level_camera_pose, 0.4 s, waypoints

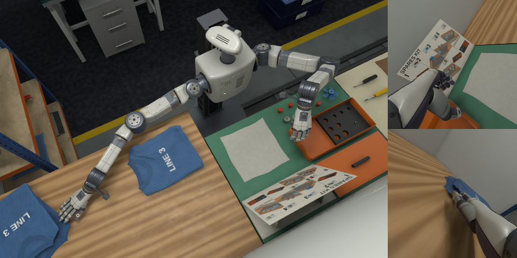R -620 1421 223, -25 94 -24, -66 -35 -67, 30, tips 56 104 74, 27 143 97, 4 154 102, -17 145 97, -40 122 85. L 417 1214 546, 0 100 -1, 13 1 99, 60, tips 15 -9 124, 21 -84 126, 4 -84 125, -12 -84 122, -27 -87 110. Base. Camera 2201, -4 91 42, 100 4 0
R345855306475594476434465433030t500500500i500500500m500500500r500500500l500500500 L604804387500600499513501599060t500500500i500500500m500500500r500500500l500500500 B500500500

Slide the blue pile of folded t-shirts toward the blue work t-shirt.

R345858306475594475434465433029i500499500m500499501r500500501l500500501 L604803387500600499513501599060
